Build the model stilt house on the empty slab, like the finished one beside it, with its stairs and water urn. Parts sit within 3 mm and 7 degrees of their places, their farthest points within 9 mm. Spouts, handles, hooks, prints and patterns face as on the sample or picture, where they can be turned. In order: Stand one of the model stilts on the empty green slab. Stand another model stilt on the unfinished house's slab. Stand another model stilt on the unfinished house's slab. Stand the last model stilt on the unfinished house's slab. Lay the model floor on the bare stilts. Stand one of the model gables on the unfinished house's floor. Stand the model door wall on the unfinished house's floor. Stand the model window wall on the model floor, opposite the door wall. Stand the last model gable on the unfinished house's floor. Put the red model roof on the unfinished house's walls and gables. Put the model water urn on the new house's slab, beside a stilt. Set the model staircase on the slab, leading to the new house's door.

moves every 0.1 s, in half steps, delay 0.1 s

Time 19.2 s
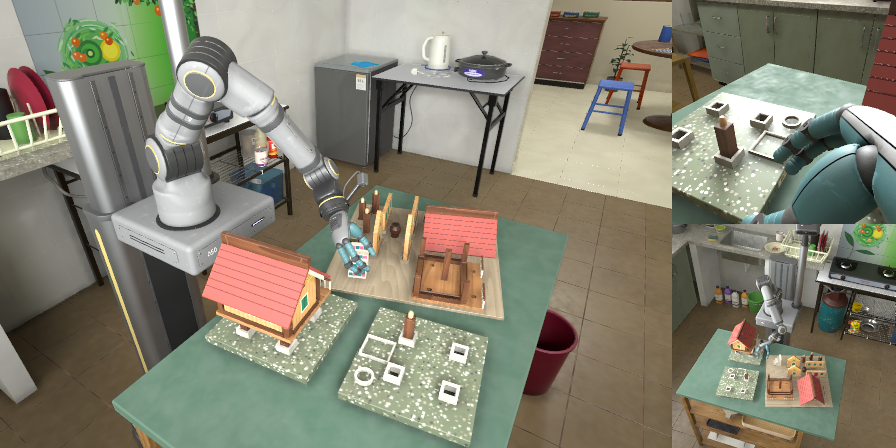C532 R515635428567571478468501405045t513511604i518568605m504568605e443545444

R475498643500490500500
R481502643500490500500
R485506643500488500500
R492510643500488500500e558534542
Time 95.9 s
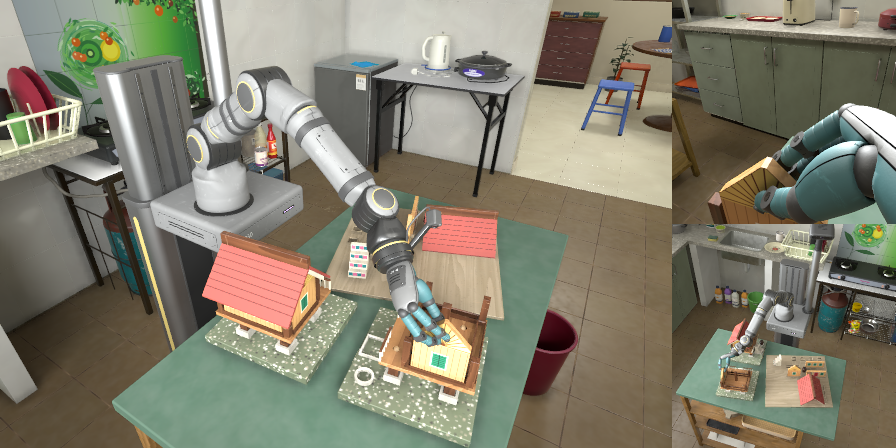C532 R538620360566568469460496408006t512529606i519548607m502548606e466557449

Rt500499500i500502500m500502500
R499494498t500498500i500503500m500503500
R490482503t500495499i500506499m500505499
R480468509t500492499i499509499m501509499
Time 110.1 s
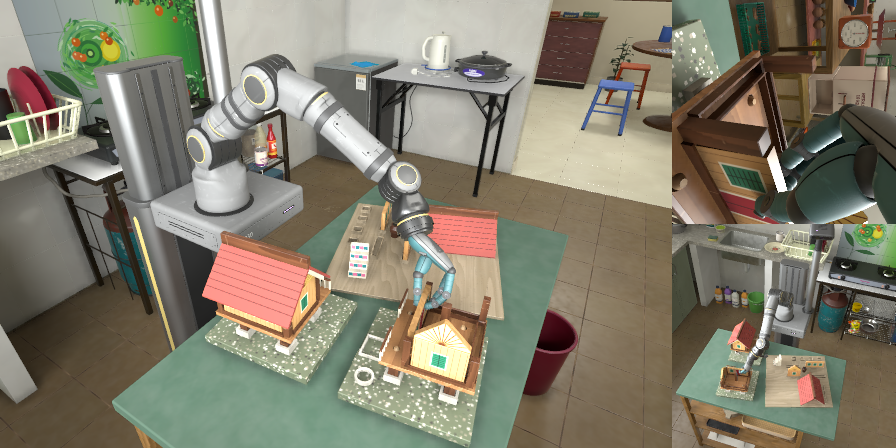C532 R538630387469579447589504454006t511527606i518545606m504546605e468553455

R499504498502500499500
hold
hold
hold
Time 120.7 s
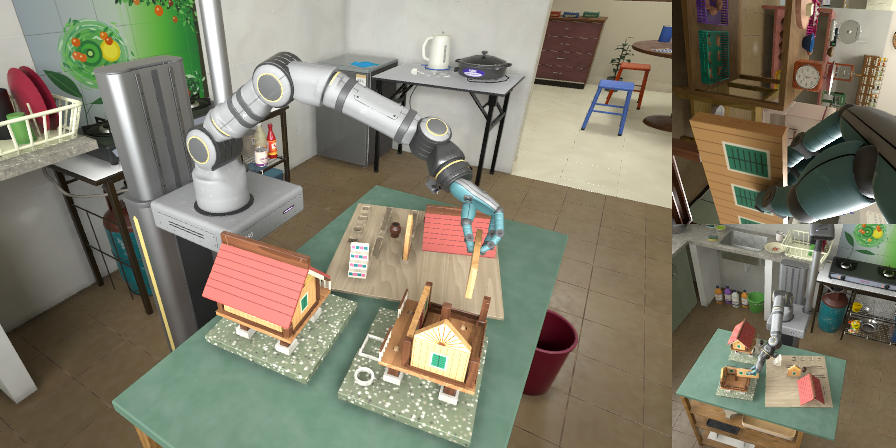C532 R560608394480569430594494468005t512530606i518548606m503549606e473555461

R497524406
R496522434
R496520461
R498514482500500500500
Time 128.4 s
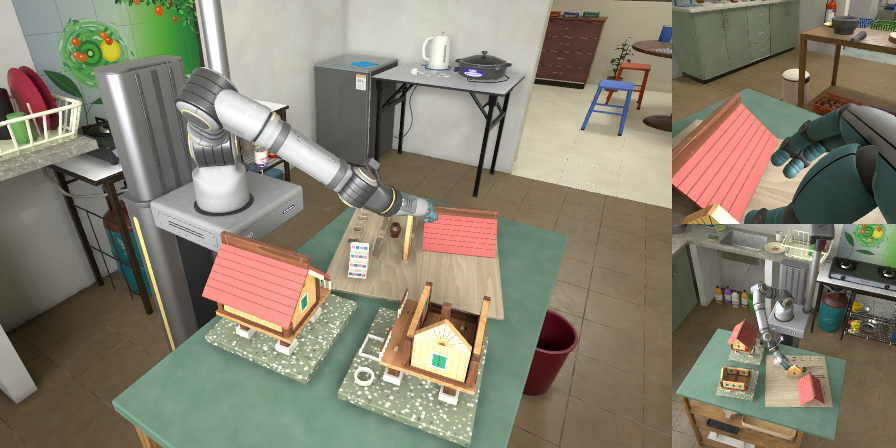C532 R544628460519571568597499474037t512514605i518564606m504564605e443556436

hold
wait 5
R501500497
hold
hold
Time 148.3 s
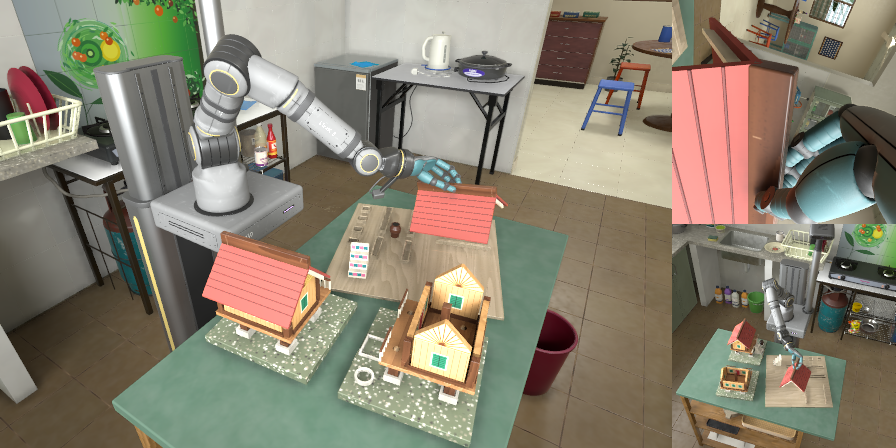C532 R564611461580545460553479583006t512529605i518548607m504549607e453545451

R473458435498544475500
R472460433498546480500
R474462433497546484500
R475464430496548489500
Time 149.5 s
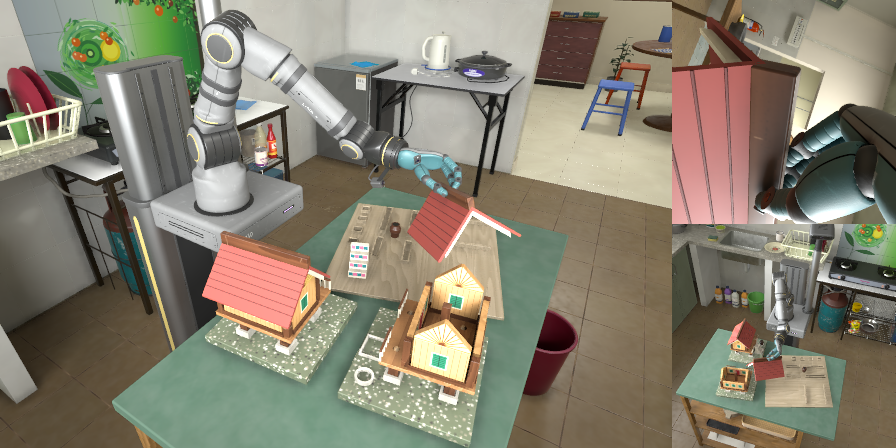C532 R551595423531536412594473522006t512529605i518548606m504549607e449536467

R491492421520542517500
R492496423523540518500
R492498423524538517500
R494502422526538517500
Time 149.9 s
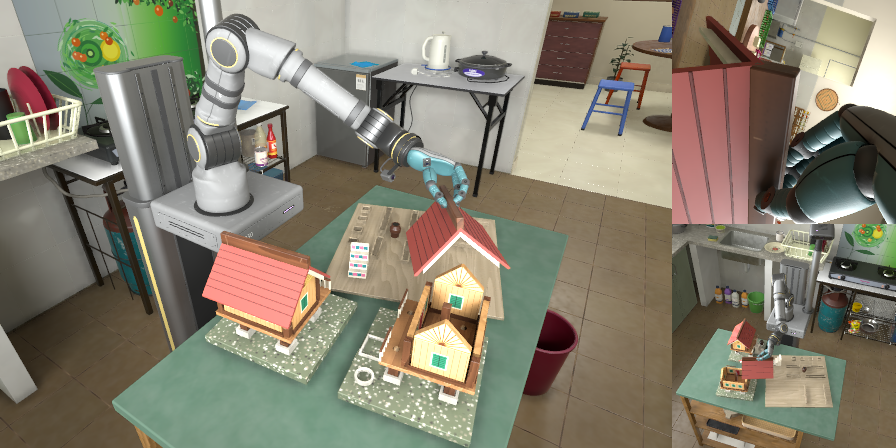C532 R549594410506547412598482496006t512529605i518548606m504549607e451538465

R495506418528536514500
R495510413528536514500
R495518401527532512500
R495524394525528511500
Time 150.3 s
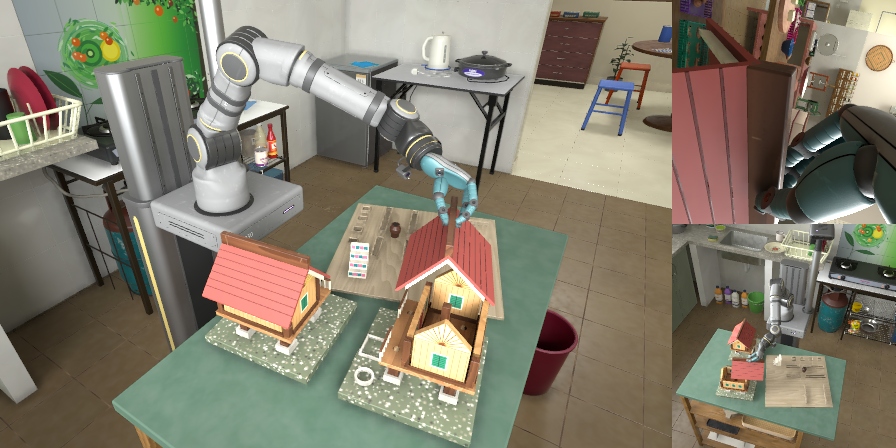C532 R548595396483560422596492473006t512529605i518548606m504549607e457542460

R496528396519522507500
R497528413512514505500
R497524438
R498522463
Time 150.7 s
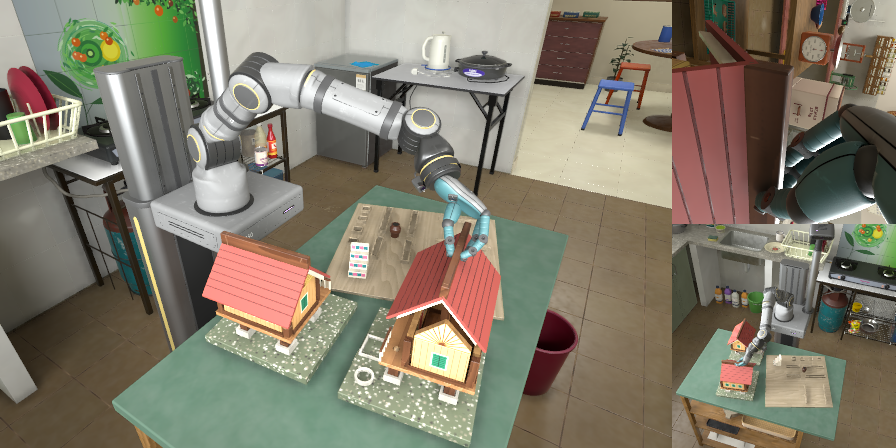C532 R547600382472567431593500462006t512529605i518548607m504549607e463553451

hold
hold
hold
hold
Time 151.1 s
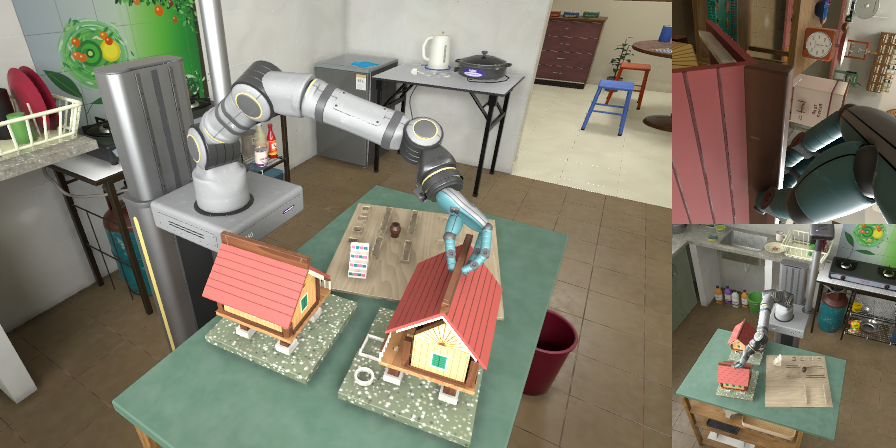C532 R547603377471567432592500461006t512529605i518548607m504549607e465556449

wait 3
R500502500496498493500
R501506502490494489500
R499510503
R499512503
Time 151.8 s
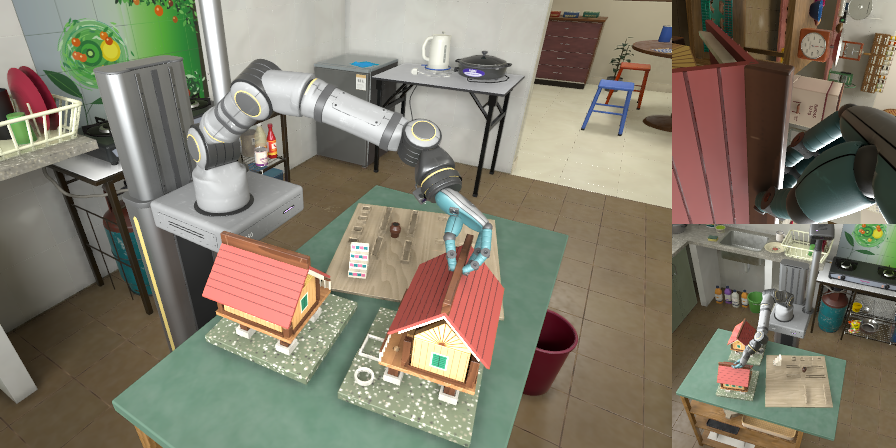C532 R547603377474566430593497462006t512529605i518548606m504549607e464555449

R500512500
R499514498
R499514498
R498514501
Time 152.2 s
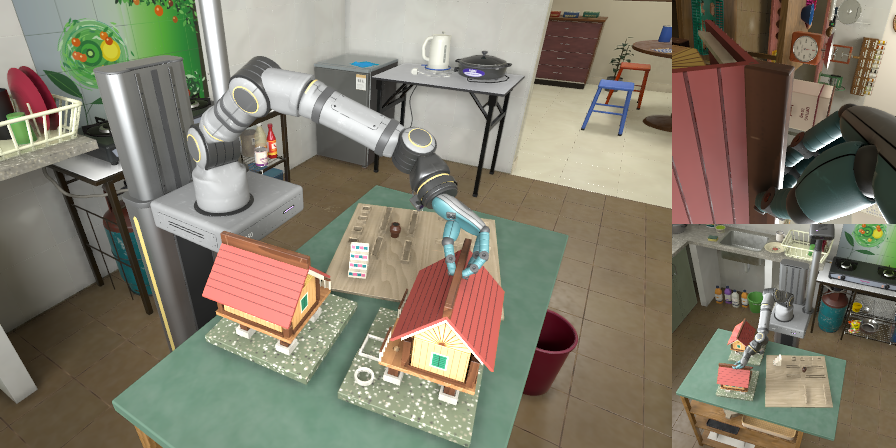C532 R547605377476565428593494464006t512529605i518548606m504549607e464554450

R498514501
R498514501
R500512500
R500512500
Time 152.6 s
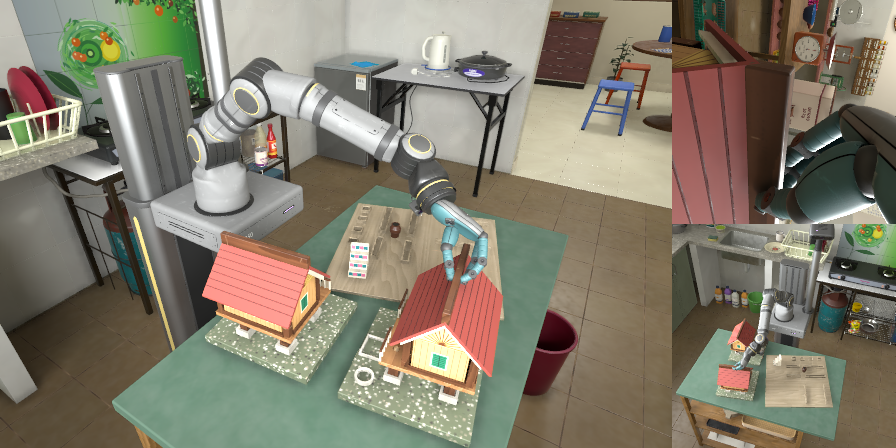C532 R547608378476565428593494464006t512529605i518548606m504549607e464555449

hold
hold
hold
hold
hold
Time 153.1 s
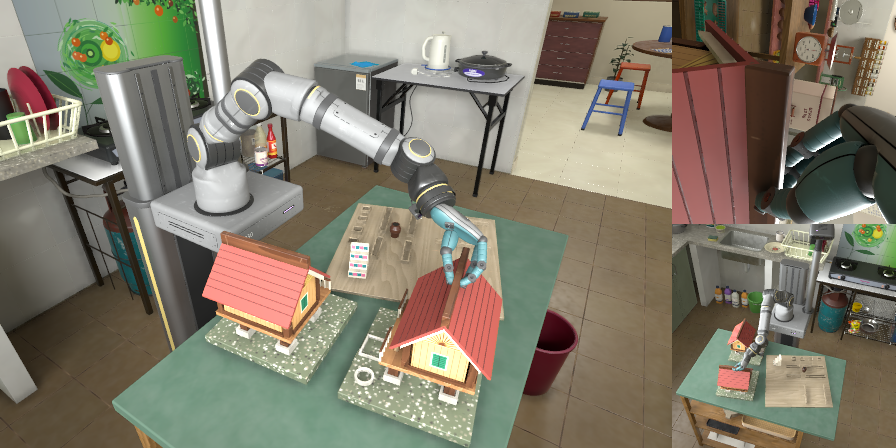C532 R547610378476565428593494464006t512529605i518548606m504549607e464555449

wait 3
Rt499503499i499494498m500494497
R499498498t500501499i500498499m500498499
R499496498t500499500i500501500m500501500
Ri500502500m500502500
Rt500499500i500503500m500503500
R499494503t500499500i500503500m500503500
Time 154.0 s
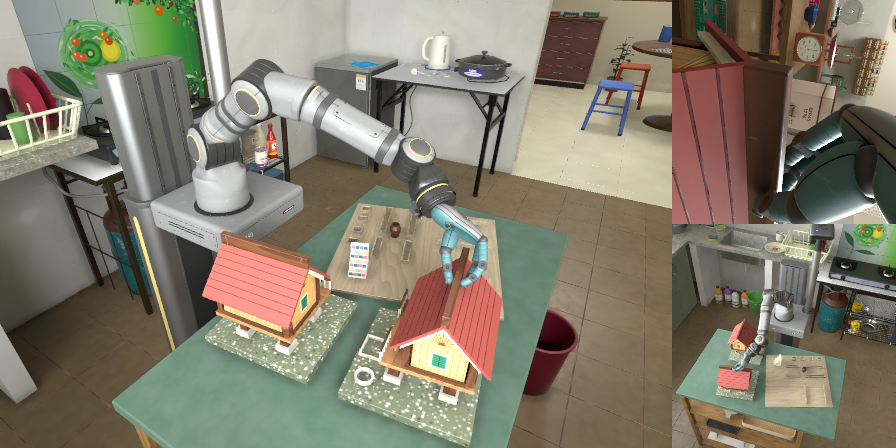C532 R547609377476565428593494464010t512527605i518549606m503550607e464555449

R501482510t500495500i500506500m500505500
R507470523t500492499i500509499m500509499
R514462536t500488499i500512499m500511498
R520462548501500497500t500485499i500515499m500515498
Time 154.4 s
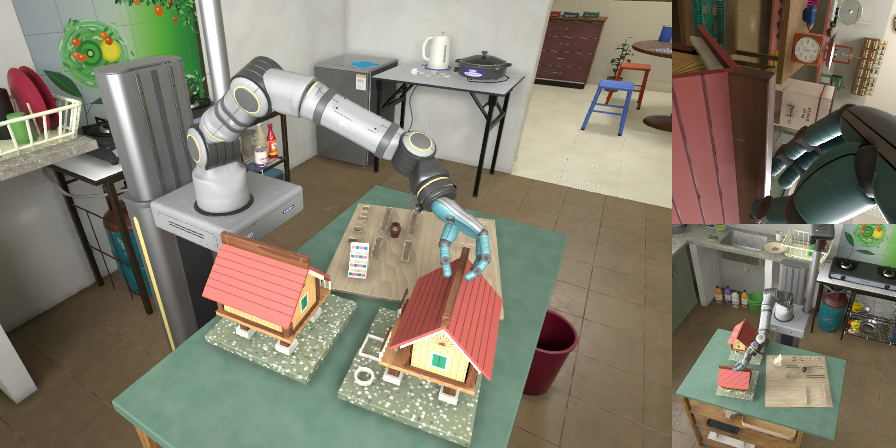C532 R548606380476565428593494464022t512521605i518557606m503557606e464554450

R527476571504504492500t500484500i500516500m500515500
R534490592506508486500m500512500
R534502605510514474500
R527508603514518466500
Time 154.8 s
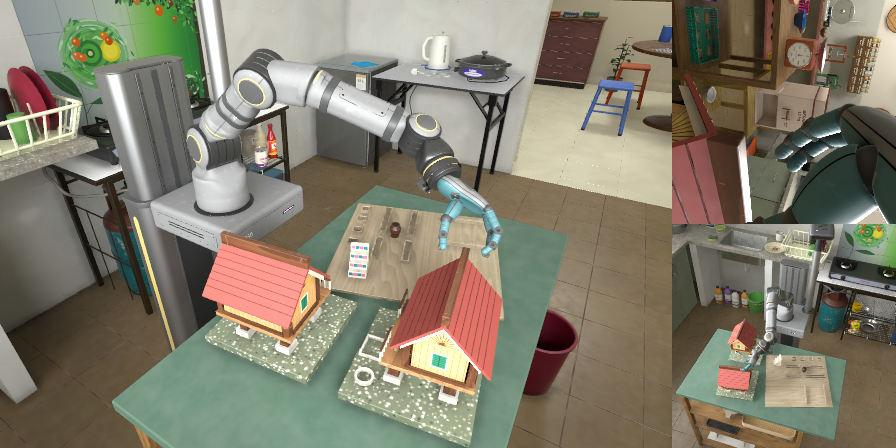C532 R553603392478568430592490461055t512505605i518573606m503573606e465552454

R517512593517522461500
R511516585518522458500
R505516582520520458500e493482519
R500518580520520458500
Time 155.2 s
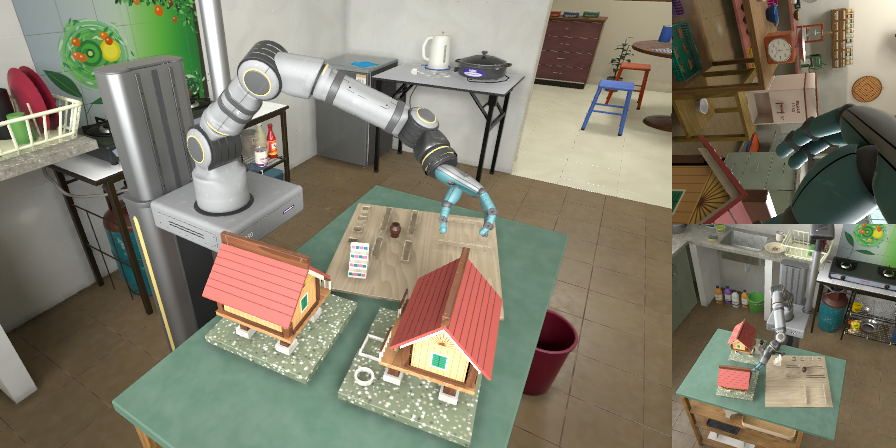C532 R556605406485577438584476451058t512504605i518574606m503575605e466549460

R496520579522518457500
R492524578522518457500
R488526580524518459500
R483528579524518459500
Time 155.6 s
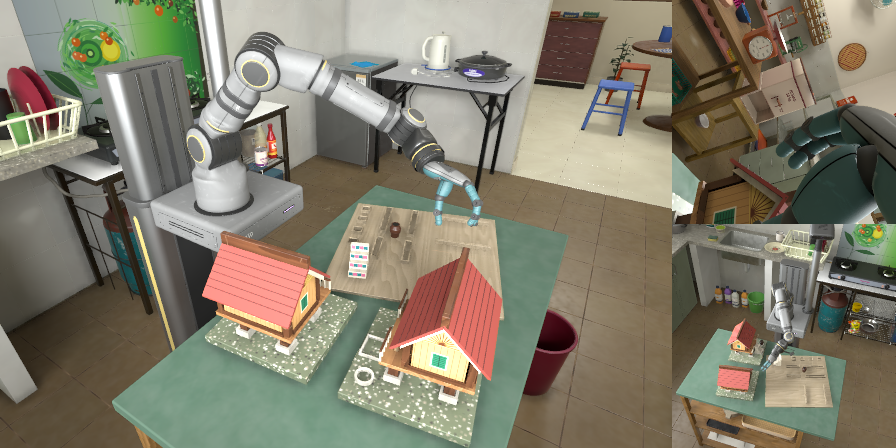C532 R556609422501587450569463437058t512504605i518574606m503575605e464545463

R480530580527518460500
R478534581527518460500
R474536582528516462500
R469538581528516462500
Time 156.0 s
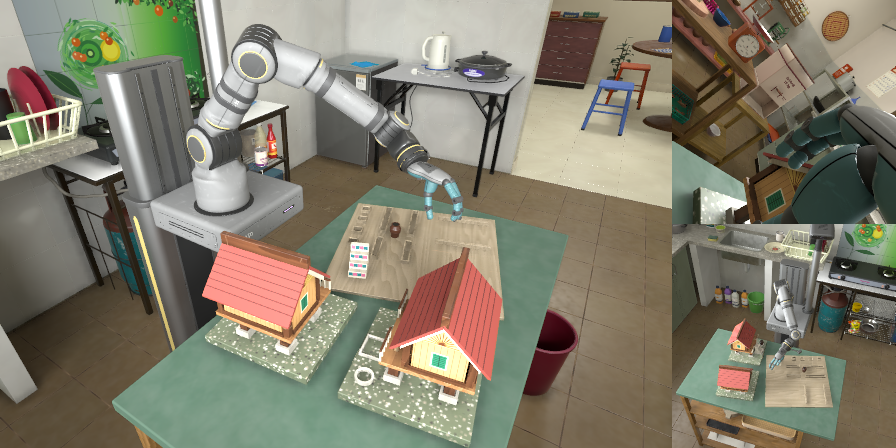C532 R553615436518591462552459425058t512504605i518574606m503575605e462542466

R466540584529516461500
R462546590530518463500
R456552598531518465500
R450558606531518467500
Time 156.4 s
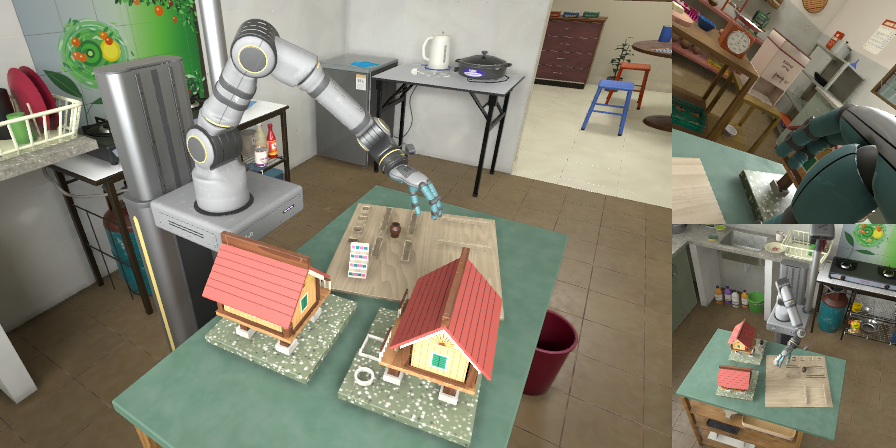C532 R548622451535590475536462415058t512504605i518574606m503575605e461540470

R450562611533518466500e521510512
R449562609533518466500e528518510
R453560601534518468500
R456558592534520468500
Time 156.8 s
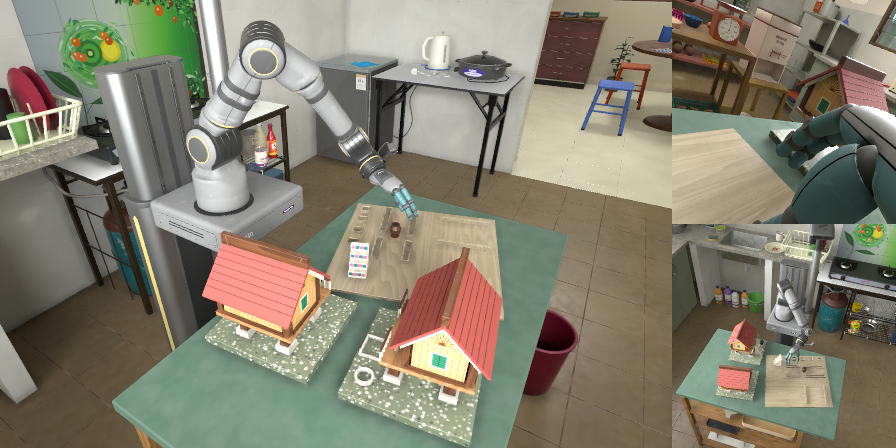C532 R540632470550586487521473406058t512504605i518574606m503575605e463542472

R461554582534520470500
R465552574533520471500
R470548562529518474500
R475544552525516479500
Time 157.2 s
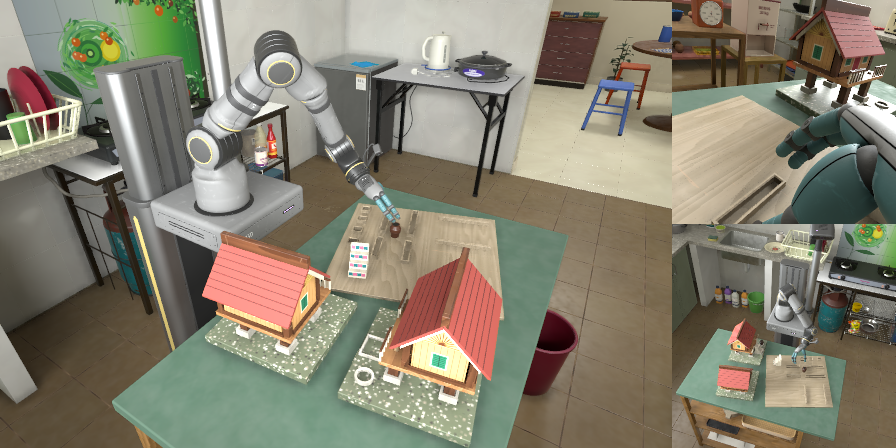C532 R534641484563577496506489401058t512504605i518574606m503575605e470546474

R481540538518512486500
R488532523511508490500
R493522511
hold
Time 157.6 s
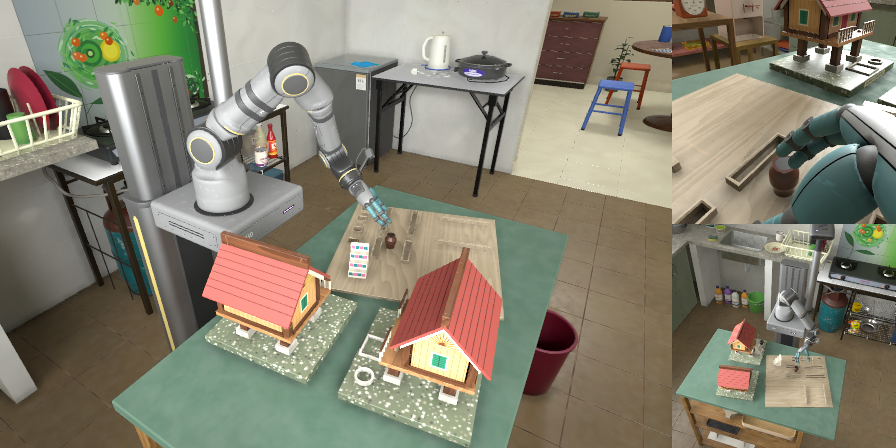C532 R532647491570572499499499400058t512504605i518574606m503575605e476552476

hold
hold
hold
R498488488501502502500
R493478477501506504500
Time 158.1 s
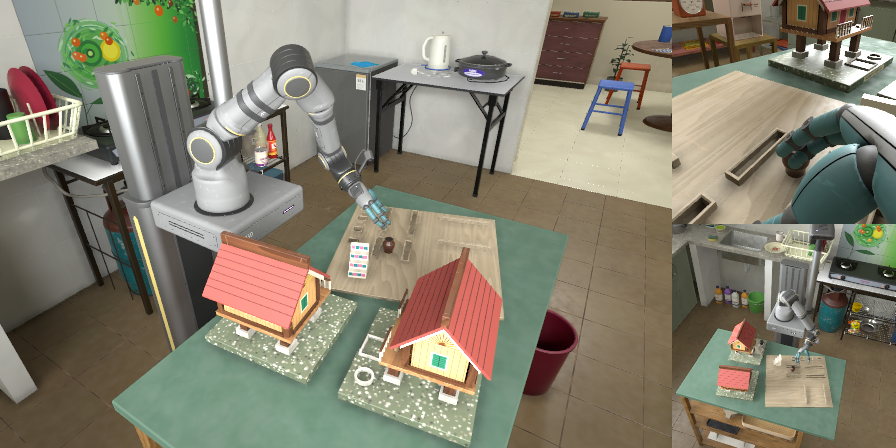C532 R531648491570571499499500400058t512504605i518574606m503575605e477553477

R488470464502514508500
R485470454502522514500
R483480449504528518500
R483492447504530520500
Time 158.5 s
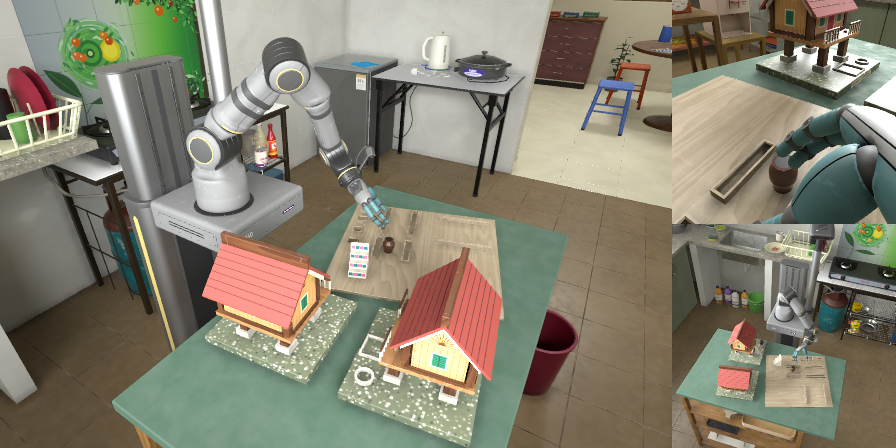C532 R530644486567574495492500400058t512504605i518574606m503575605e473549475

R484508451503528516500
R486520456500522515500
R489524466501514510500e513518481
R490522476500508506500
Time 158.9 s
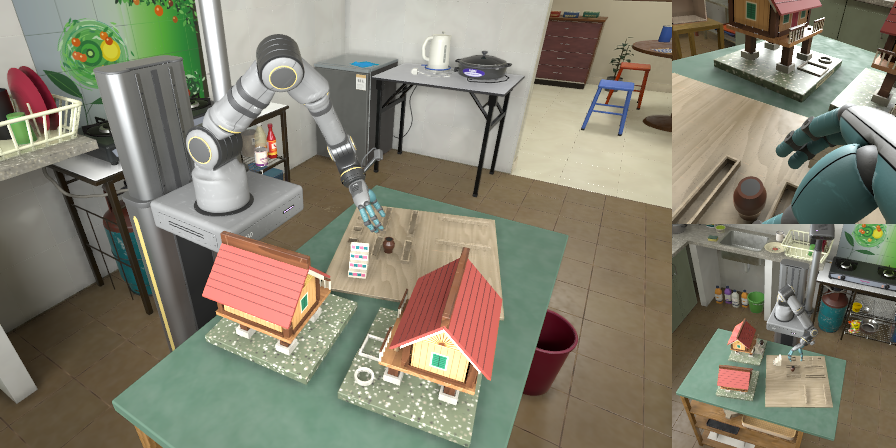C532 R527645478558580486476500403058t512504605i518574606m503575605e472548472

R495514485501504502500
R498508492
hold
hold
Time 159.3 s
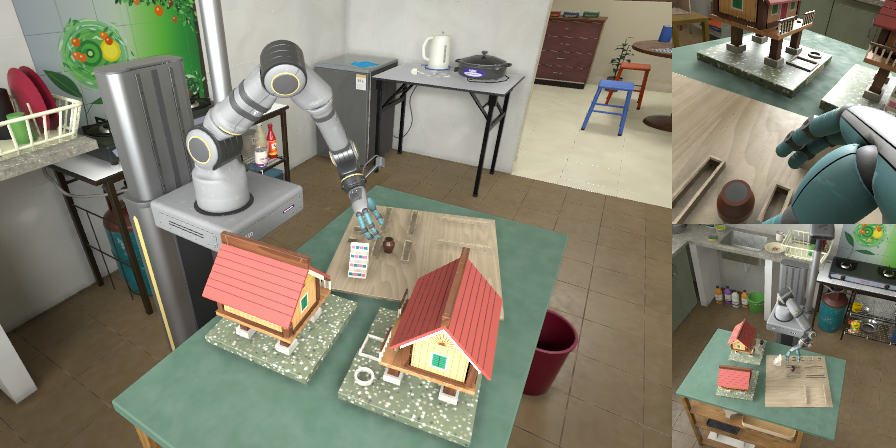C532 R526648475555582484473500404058t512504605i518574606m503575605e473550470

hold
R509514495t501501500i500499500m500497500
R521530493t501506500i500496500m500495500
R529540491t500509500m500495500
R531540492t500503500i500496500m500495500
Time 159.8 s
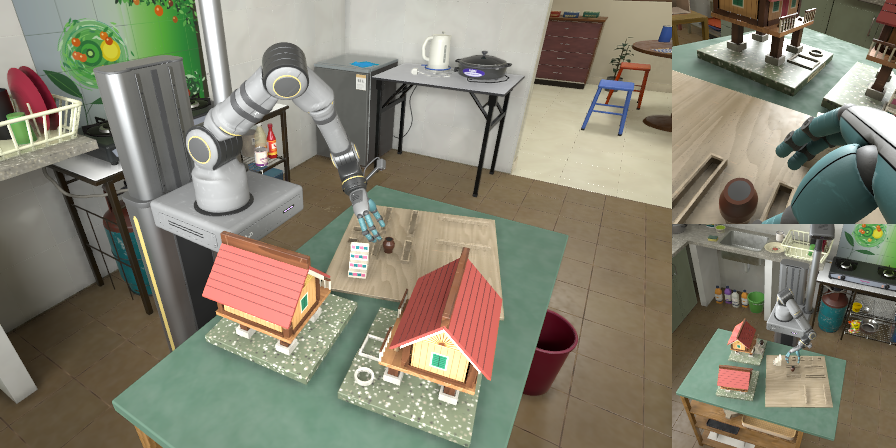C532 R527650474555582484473500404055t513505605i518573606m503573605e475552470

R525534492t500503500i500496500m500495500
R519526494t500503500i500496500
R511514494i500498500m500499500
Rt500500499i500498500m500499500
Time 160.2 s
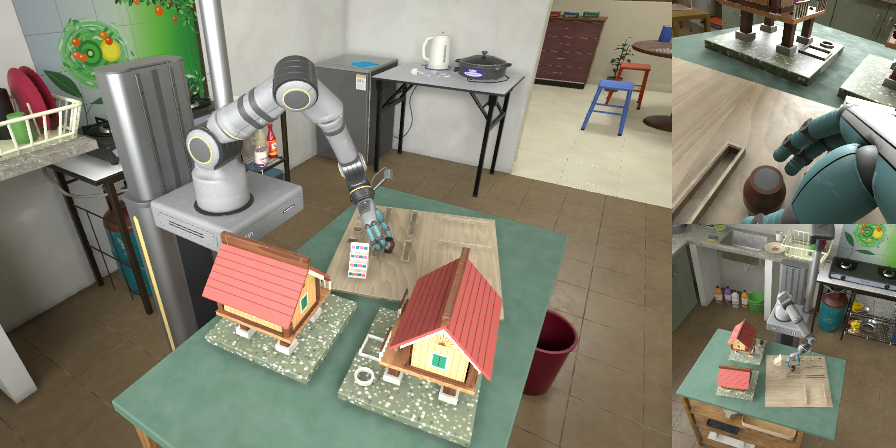C532 R531656473555582484473500404044t513510605i518568606m503567605e479558470

Rt500501500i500498500m500499500
Ri500499500
Rt500501500
hold
Rt501510500i500495500m500495500
hold
